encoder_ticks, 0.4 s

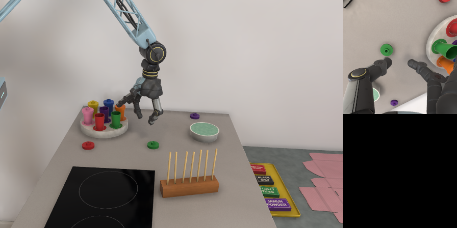R joints -2 38 8 105 -2 40 -116, 694 111 125, -5 5 -100, -59 80 7, 38, tips 0 -32 176, 30 125 157, 0 29 178, -30 125 157. Torso joints 662. Camera 452 -1009 687, 27 86 -43, 96 -27 7
2020,2480,2137,3239,2025,2501,728,38,0,-32,176,30,125,157,0,29,178,-30,125,157,662

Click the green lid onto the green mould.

2059,2561,2149,3189,1984,2479,643,38,0,-32,176,30,125,157,0,29,178,-30,124,157,662
